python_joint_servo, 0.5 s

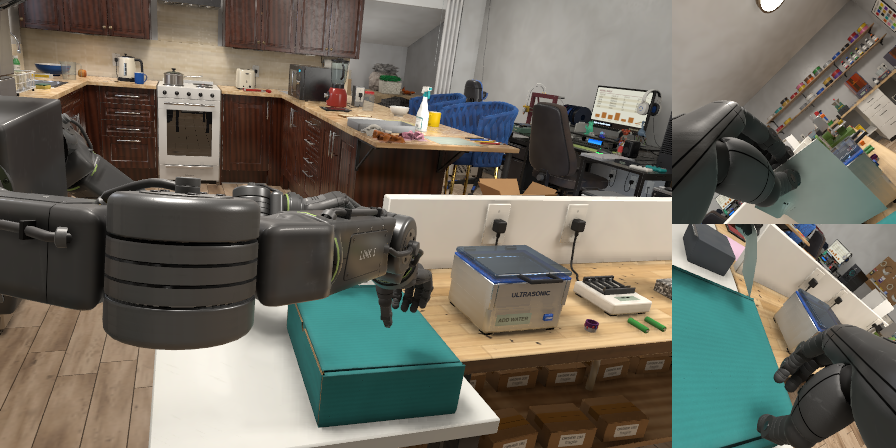R joints 101 45 -110 95 97 -29 1, 600 -110 956, 14 15 -98, 66 72 20, 30, tips 12 18 104, 18 60 105, 3 61 105, -11 61 102, -23 63 92. L joints 37 31 -44 116 -19 -63 58, 615 124 998, 77 1 -64, -64 1 -77, 0, tips 13 -36 103, 18 -44 105, 3 -46 105, -10 -41 101, -23 -42 92. Torso joints 672. Base. Camera 310 -720 1302, 28 91 -31, 96 -27 9
right.servo_j([1.770, 0.780, -1.918, 1.653, 1.685, -0.504, 0.016])
right.gripper.move(0.030)
right.move_thumb(0.012, 0.018, 0.104)
right.move_index(0.018, 0.060, 0.105)
right.move_middle(0.003, 0.061, 0.105)
right.move_ring(-0.011, 0.061, 0.102)
right.move_little(-0.023, 0.063, 0.092)
left.servo_j([0.654, 0.545, -0.772, 2.030, -0.337, -1.103, 1.018])
left.gripper.move(0.000)
left.move_thumb(0.013, -0.036, 0.103)
left.move_index(0.018, -0.044, 0.105)
left.move_middle(0.003, -0.046, 0.105)
left.move_ring(-0.010, -0.041, 0.101)
left.move_little(-0.023, -0.042, 0.092)
torso.move(0.672)
base.move(0.000, 0.000, 0.000)

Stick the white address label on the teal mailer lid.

right.servo_j([1.771, 0.780, -1.918, 1.654, 1.685, -0.504, 0.017])
right.move_index(0.017, 0.060, 0.105)
right.move_middle(0.003, 0.060, 0.105)
right.move_ring(-0.011, 0.062, 0.102)
left.servo_j([0.699, 0.355, -0.864, 1.943, -0.451, -1.182, 1.009])
left.move_thumb(0.014, -0.046, 0.099)
left.move_index(0.017, -0.036, 0.101)
left.move_middle(0.003, -0.042, 0.103)
